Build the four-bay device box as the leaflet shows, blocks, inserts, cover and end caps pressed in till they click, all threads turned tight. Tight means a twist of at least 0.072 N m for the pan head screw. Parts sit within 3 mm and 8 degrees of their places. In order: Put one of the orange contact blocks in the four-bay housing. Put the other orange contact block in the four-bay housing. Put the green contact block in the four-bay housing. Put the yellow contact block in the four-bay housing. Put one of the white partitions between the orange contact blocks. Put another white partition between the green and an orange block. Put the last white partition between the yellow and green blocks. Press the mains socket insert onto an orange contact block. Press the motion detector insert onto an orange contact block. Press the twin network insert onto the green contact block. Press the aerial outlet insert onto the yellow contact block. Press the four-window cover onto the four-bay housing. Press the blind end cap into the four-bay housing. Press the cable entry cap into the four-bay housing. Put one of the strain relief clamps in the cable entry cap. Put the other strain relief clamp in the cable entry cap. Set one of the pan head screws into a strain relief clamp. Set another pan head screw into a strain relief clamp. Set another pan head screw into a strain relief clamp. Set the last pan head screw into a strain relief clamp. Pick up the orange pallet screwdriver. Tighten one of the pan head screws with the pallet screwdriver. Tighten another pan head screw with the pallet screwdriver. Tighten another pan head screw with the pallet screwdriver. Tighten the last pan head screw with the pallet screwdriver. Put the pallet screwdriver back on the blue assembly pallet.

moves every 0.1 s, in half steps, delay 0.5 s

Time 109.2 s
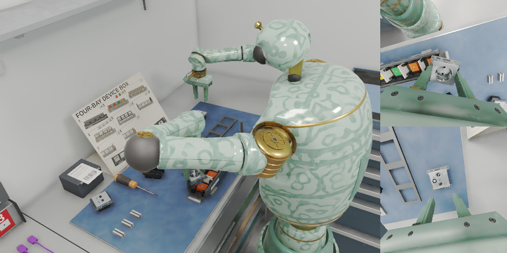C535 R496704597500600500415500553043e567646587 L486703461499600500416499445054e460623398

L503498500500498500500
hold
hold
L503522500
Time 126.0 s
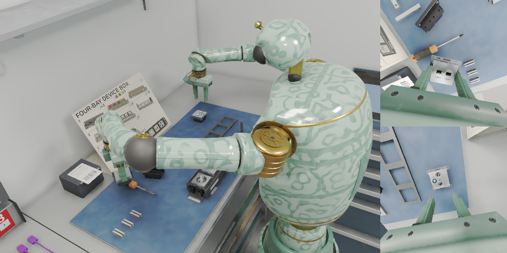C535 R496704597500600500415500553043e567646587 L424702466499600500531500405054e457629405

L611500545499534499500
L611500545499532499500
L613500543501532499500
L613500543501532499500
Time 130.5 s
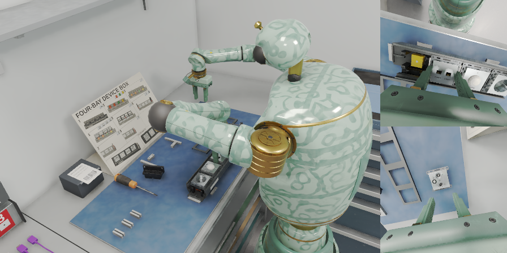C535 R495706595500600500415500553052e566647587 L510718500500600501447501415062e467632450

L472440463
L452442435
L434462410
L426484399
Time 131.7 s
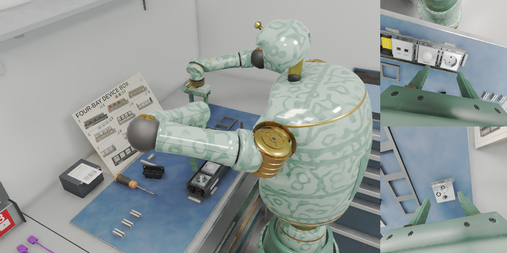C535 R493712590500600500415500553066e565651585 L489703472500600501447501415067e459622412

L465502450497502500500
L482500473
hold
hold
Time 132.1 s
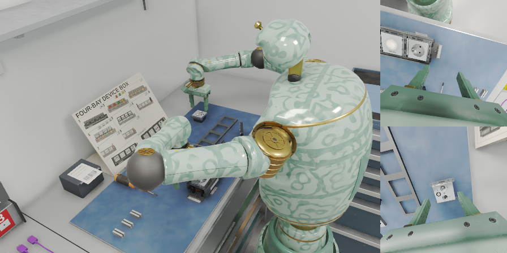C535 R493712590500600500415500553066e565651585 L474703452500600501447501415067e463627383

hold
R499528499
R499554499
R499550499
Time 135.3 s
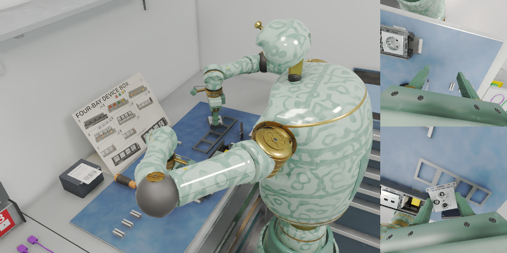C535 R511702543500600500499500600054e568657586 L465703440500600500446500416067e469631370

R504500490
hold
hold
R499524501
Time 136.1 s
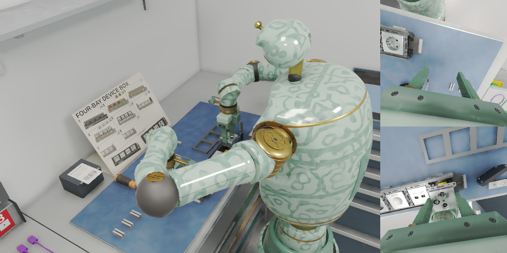C535 R521705517500600500553500585054e557663578 L465703440500600500446500416067e469631370

R501514499e501494504
R500516500
R500516500
R501516499
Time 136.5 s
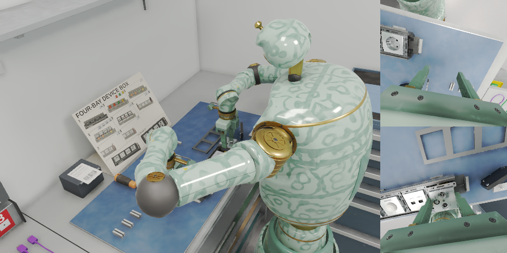C535 R520712517502600500553499585054e558667578 L465703440500600500446500416067e469631370

R503516500
R503522500
R503526500
hold
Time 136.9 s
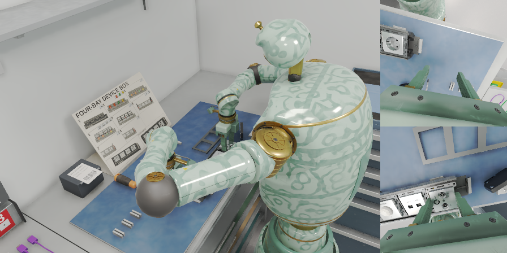C535 R520716517501600500553499585054e558666578 L465703440500600500446500416067e469631370

hold
R503518500499498499500
R501510501
R501502501
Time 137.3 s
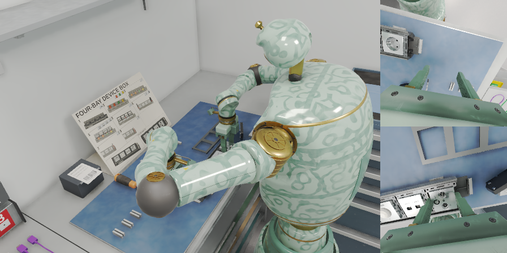C535 R520717517501600500553500585054e559667578 L465703440500600500446500416067e469631371

R501496501
R501494499
hold
hold
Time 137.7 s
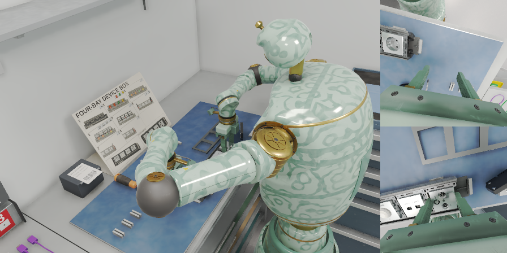C535 R520717517501600500553500585054e558667578 L465703440500600500446500416067e469631371

R501496499500500500513
hold
hold
hold
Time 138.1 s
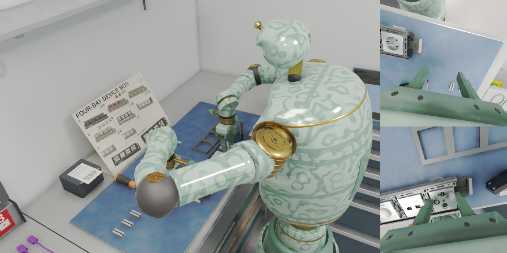C535 R520717517501600500553500585054e558667578 L465703440500600500446500416067e469631370

R501496501
R501490501
R499480507500490500500
R494470520500476500500
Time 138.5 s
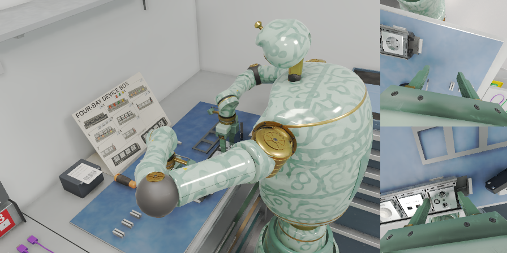C535 R520716517501600500553500585067e558666578 L465703440500600500446500416067e469631370

R490468541500456500500
R485476562499432501500
R484488575499416501500
R481496580500412500500
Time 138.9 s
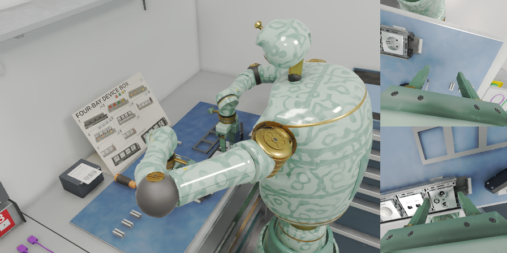C535 R520715517501600500553500585067e558666578 L465703440500600500446500416067e469631370

R481500580500412500500
R481504580501410501500
R482508579501410501500
R482512576501414501500
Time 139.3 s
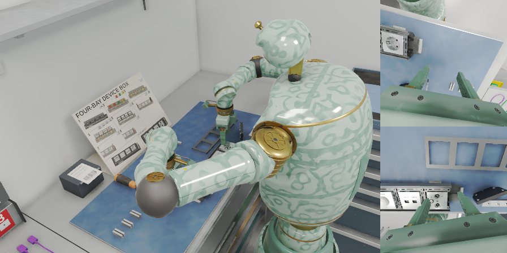C535 R519710523501600500532500595067e562658582 L465703440500600500446500416067e469631370

R485514565500426500500
R490512547500446500500
R494506528501468501500
R499502510501488501500
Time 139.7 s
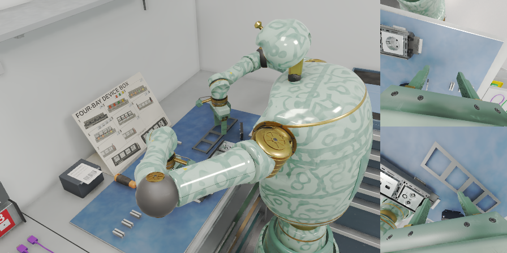C535 R514710542501600500461501592067e569650588 L465703440500600500446500416067e469631370

hold
hold
hold
hold
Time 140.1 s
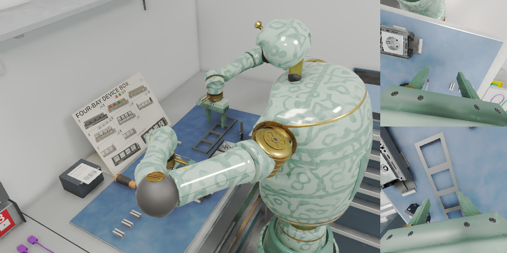C535 R511712555500600499420501560067e573646589 L465703440500600500446500416067e469631370

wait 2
R501522499500498500525
R501546499
R501558499
R500554500
R500540500
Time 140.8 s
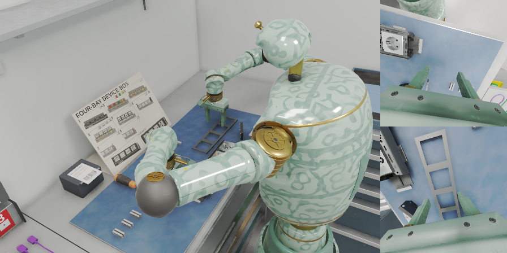C535 R511713556500600500417500556067e574646589 L465703440500600500446500416067e469631370

R501526499500500500500
hold
hold
R500498500
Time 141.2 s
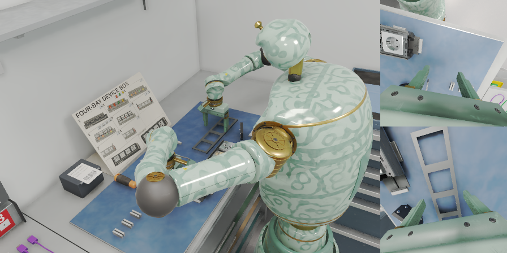C535 R510721556500600500416500555092e573650589 L465703440500600500446500416067e469631370

hold
hold
hold
R501500501500500500460
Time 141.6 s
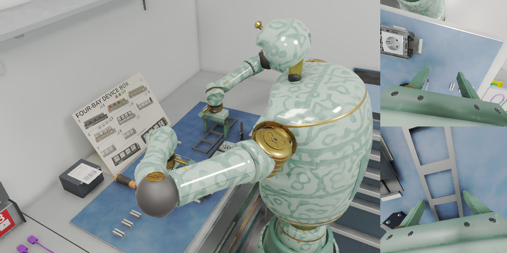C535 R510727556500600500417500555092e572653588 L465703440500600500446500416067e469631370

R501500501500500500460
R501500499500500500460
R501500499500500500490
R501492499500500500490
R500478500500500500490
R500456500
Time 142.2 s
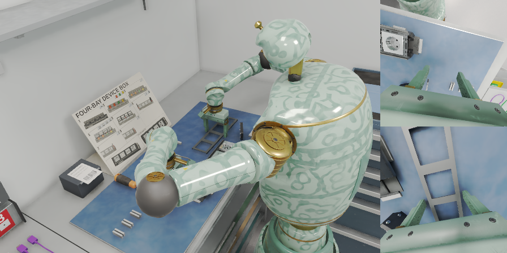C535 R510727556500600500416500555075e572653588 L465703440500600500446500416067e469631370

R500436500
R499428487
R497438466
R495456435
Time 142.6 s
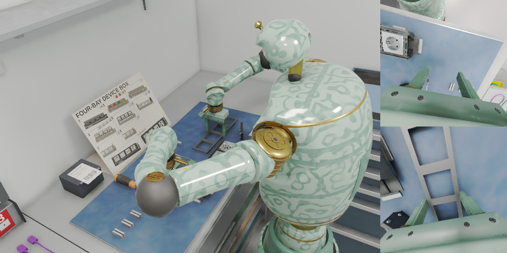C535 R510726556500600500416500555075e572653588 L465703440500600500446500416067e469631370

R492470401
R491484377500498500500
R492494370
R491500371497498500500
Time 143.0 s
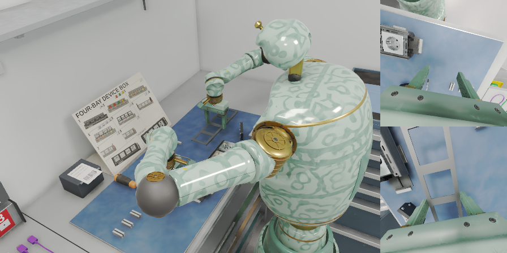C535 R510713555500600500416500555075e573647589 L465703440500600500446500416067e469631370

R491502371497498500500e416524437
R492504373e417526427
R492508375500498500500
R492508395
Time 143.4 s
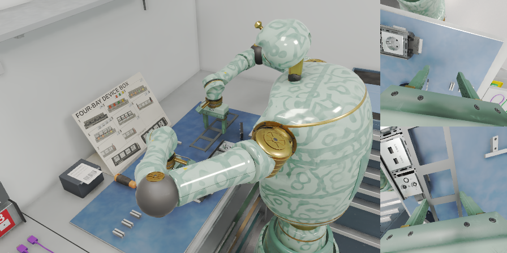C535 R509708534500600501416500554075e562645585 L465703440500600500446500416067e469631370

R496508422499498501500
R497504458
R499502484
R500500497
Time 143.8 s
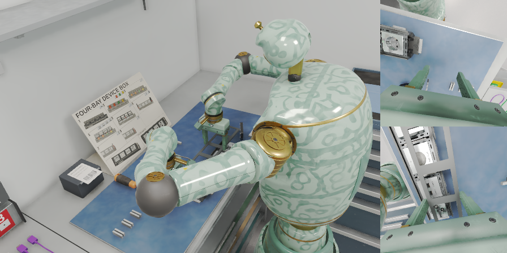C535 R507709507501600501416500554075e544649572 L465703440500600500446500416067e469631371

hold
hold
hold
hold
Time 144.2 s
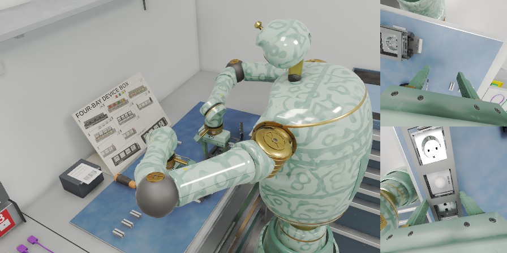C535 R506711493500600500415500553075e534652559 L465703440500600500446500416067e469631370

R501498501
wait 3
R500510500
R500520500
R500520500
R503514500
R503512500
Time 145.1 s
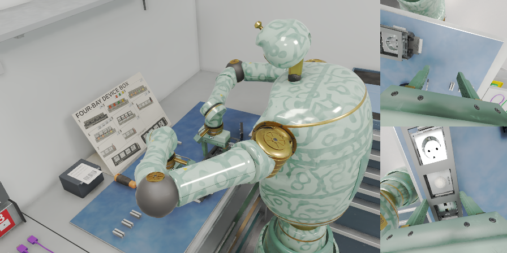C535 R506711493500600500415500553075e534652559 L465703440500600500446500416067e469631370

R500510500
R500506500
R500506500
hold
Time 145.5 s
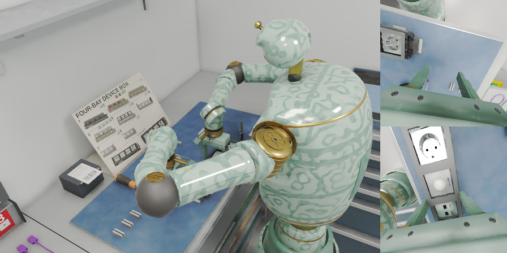C535 R505714493500600500415500553075e534654559 L465703440500600500446500416067e469631370

hold
R500500500
R500496500
R500494500
hold
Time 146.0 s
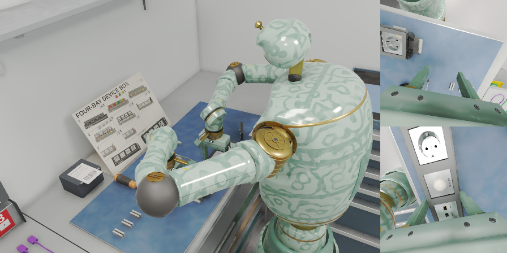C535 R506715493500600500415500553075e534655559 L465703440500600500446500416067e469631370

R501496499500498500500
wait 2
R500502500
R500504500
R501504499500502500500
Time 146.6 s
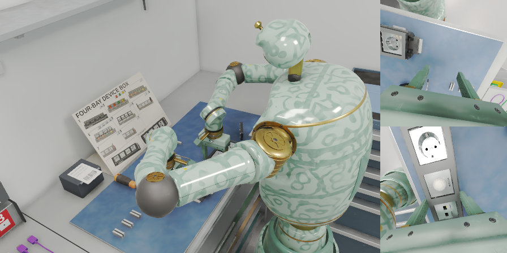C535 R505715493500600500415500553075e534654559 L465703440500600500446500416067e469631370

R501504499
hold
R500502500
hold
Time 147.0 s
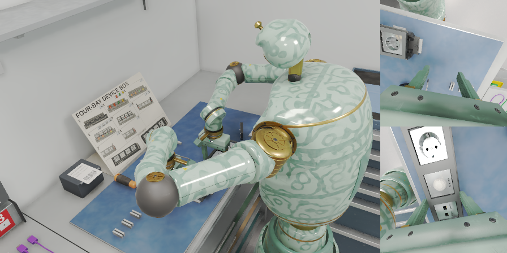C535 R505715493500600500415500552075e534654559 L465703440500600500446500416067e469631370

R501502501
hold
hold
hold
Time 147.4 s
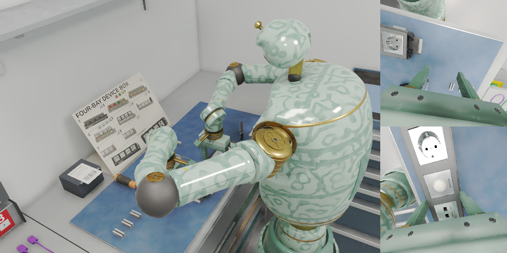C535 R505716493500600500415500553075e534655559 L465703440500600500446500416067e469631370

R500500500500500500510
R500500500500500500506
hold
R501500499
R501496499
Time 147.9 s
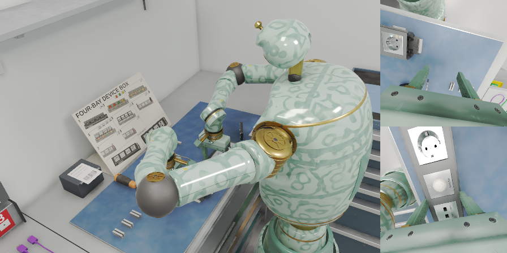C535 R505716493500600500415500553075e534655559 L465703440500600500446500416067e469631370

R501490499
R500488500
R500492500
hold
hold
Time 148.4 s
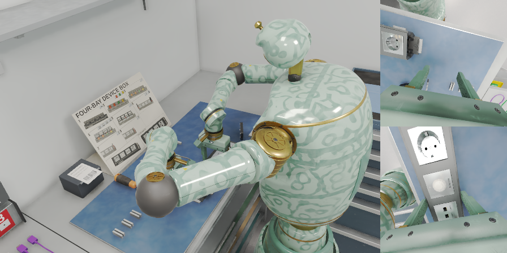C535 R505716493500600500415500553081e534655559 L465703440500600500446500416067e469631370

hold
R501498499500500500480
hold
hold
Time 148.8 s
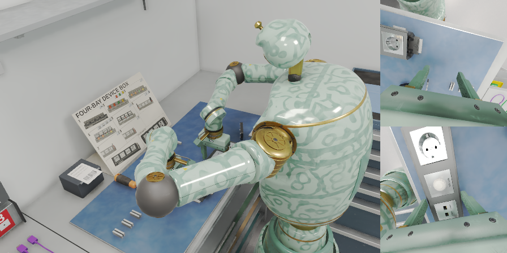C535 R505715493500600500415500553081e534654559 L465703440500600500446500416067e469631370

R501500501
R501504501
R501510501
R501514499
R501512499
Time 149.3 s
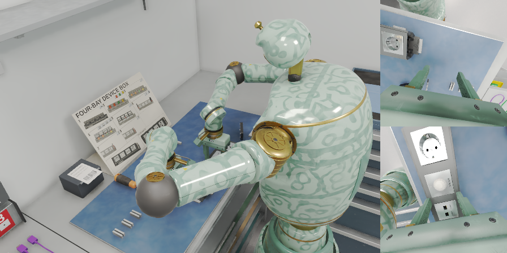C535 R505714493500600500415500553061e534654559 L465703440500600500446500416067e469631370

R501518499
R500524500
R500528500
hold
R500522500
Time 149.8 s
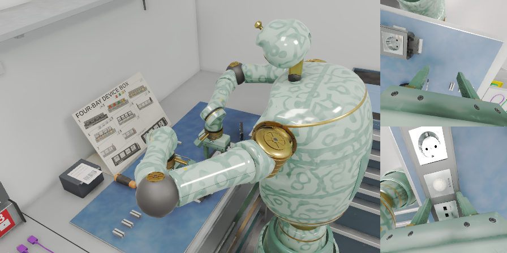C535 R505715493500600500415500553061e534654559 L465703440500600500446500416067e469631370

R500514500
R500508500
R500504500
R500502500
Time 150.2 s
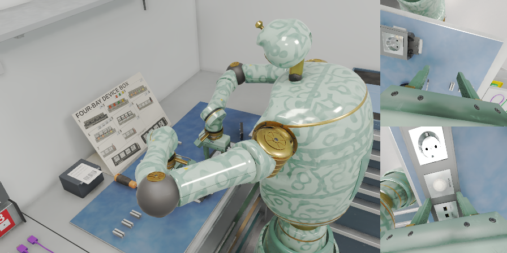C535 R505716493500600500415500553061e534655559 L466703440500600500446500416067e469631371

hold
hold
L500500500500500500535
hold
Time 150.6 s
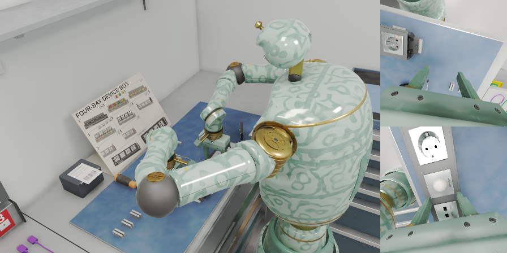C535 R505716493500600500415500553061e534655559 L465703440500600500446500416067e469631370

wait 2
R500498500
R500494500
R503474511500498500500e507492513
R505446531500496500500
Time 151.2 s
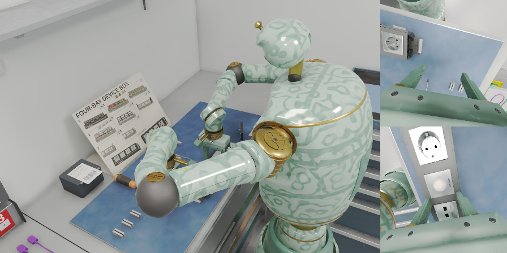C535 R505716493500600500415500553061e534654559 L465703440500600500446500416101e469631370

R511438562500492500500 L503498511500508500500
R515454595500488500500 L505498531500522500500
R519474619500484500500 L509500561500546500500
R522490625500484500500 L512500592500570500500
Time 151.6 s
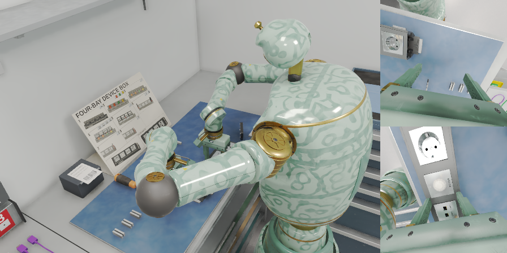C535 R505715493500600500415500552061e534654559 L465703440500600500446500416102e469631370

R522498625500484500500 L515498612501586501500
R522500625501484499500 L518498618501590501500
R522500625501484499500 L518498618501590499500
R520500623501484499500 L516500616501590499500
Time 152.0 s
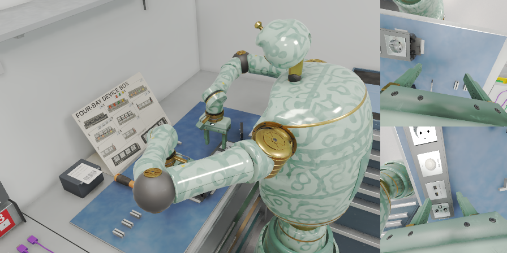C535 R508704508500600500411500546061e541647569 L466703444500600500437500422102e467630373

R520500623501484499500 L516500616503592500500
R520500623501484499500 L518498618503592500500
R522500622503484500500 L516500616501590501500
R522498625503484500500 L516508616501590501500
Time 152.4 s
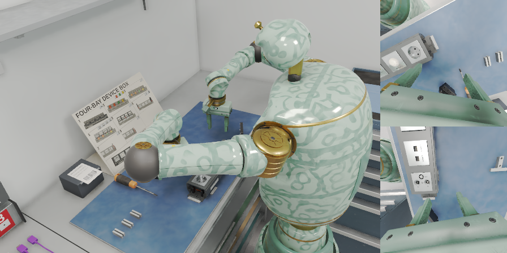C535 R512703534500600500406500535061e561642584 L469703467500600499404500472102e459629395

R522498622501484499500 L516516613503590500500
R520500618501484499500 L513522610503588500500
R516500599503486500500 L511522593503574500500
R512498572501490501500 L508518568501554501500
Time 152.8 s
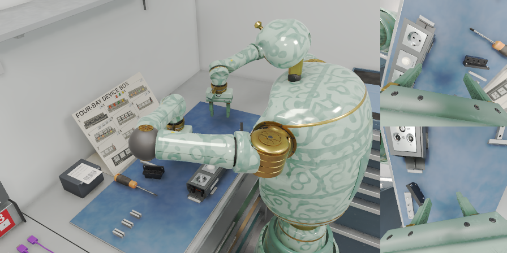C535 R516704560500600499403500524061e579639591 L472703492501600499407501537102e457633420

R507498541 L504512538503532503500
R504498516
R501500501501500499500 L499500501
hold
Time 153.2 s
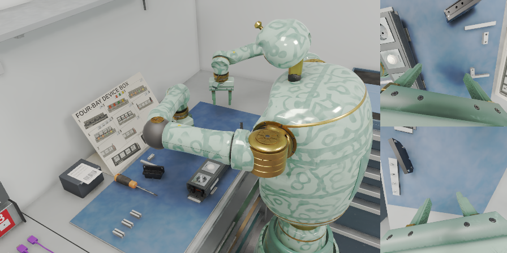C535 R521704585500600499401500513061e591638593 L475707515501600499448501585102e462642442

L499498499500500500500
hold
hold
L500500500
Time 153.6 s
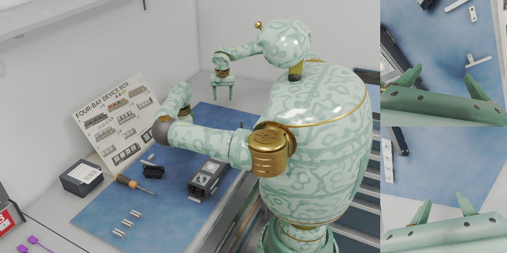C535 R522703593500600499400500510061e593638593 L476709522500600500466500594102e467646451

hold
R500498497
hold
hold
hold
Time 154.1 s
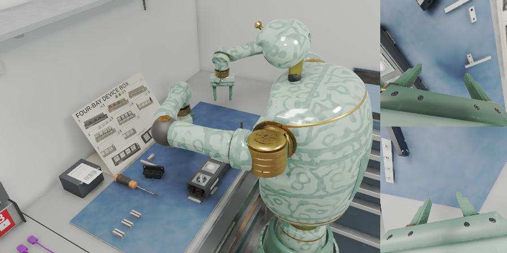C535 R522704593500600500401500510061e593638593 L476709522500600500466500594102e467646451

B499500496
B495499486
B489498470
B484497455
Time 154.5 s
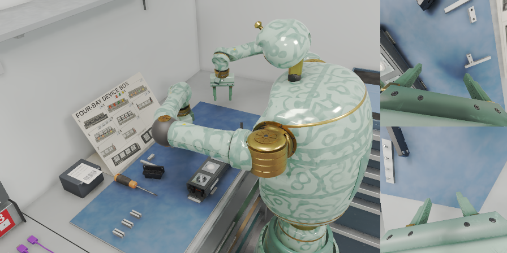C535 R522703592500600500400500510061e593638593 L476709523500600500466500594102e467646451

B480497442
B476496434
B474496429
B474496427
B475497429
